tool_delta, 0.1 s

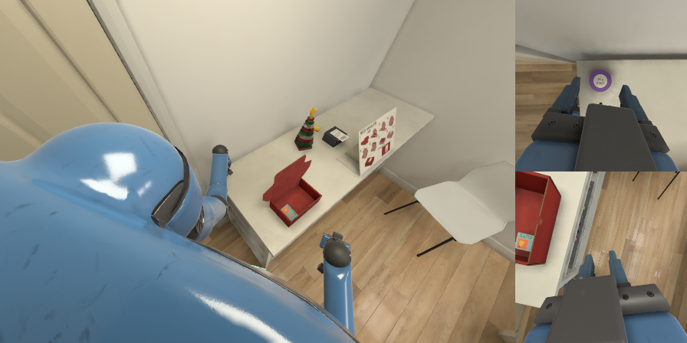R 318 753 198, 36 84 40, 86 -14 -48, 30. L -217 830 647, -15 94 31, 90 0 44, 74. Base. Camera 912, 0 80 60, 100 0 0

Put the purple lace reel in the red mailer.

R500500500 L495500531 B500500500
